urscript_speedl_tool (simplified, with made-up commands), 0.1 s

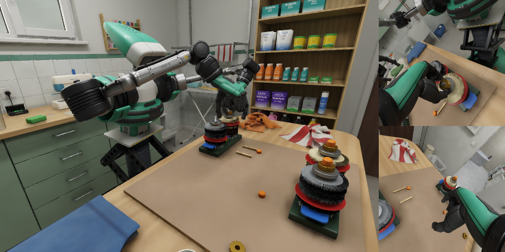R 133 184 584, 2 100 8, 97 0 -24, 41, tips 15 8 125, 15 85 126, 7 43 74, -10 41 66, -21 39 60. L 181 244 846, 0 100 -1, 88 1 48, 16, tips 14 -26 124, 14 -69 125, 6 -45 63, -10 -42 56, -22 -41 52. Base. Camera 413, -1 35 94, 100 3 0

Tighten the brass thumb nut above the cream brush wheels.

right: speedl(in_tool([0.000, 0.000, 0.000, 0.00, 0.00, 0.00]), a=5)
right: rq_move(145)
right: set_thumb([0.000, 0.000, 0.000])
right: set_index([0.000, 0.000, 0.000])
right: set_middle([0.000, 0.000, 0.000])
right: set_ring([0.000, 0.000, 0.000])
right: set_little([0.000, 0.000, 0.000])
left: speedl(in_tool([0.003, -0.003, -0.001, -0.01, -0.01, 2.02]), a=5)
left: rq_move(253)
left: set_thumb([0.003, 0.006, 0.011])
left: set_index([0.000, 0.000, 0.000])
left: set_middle([0.000, 0.000, 0.000])
left: set_ring([-0.004, -0.008, -0.010])
left: set_little([0.000, 0.000, 0.000])
set_base([0.000, 0.000, 0.00])
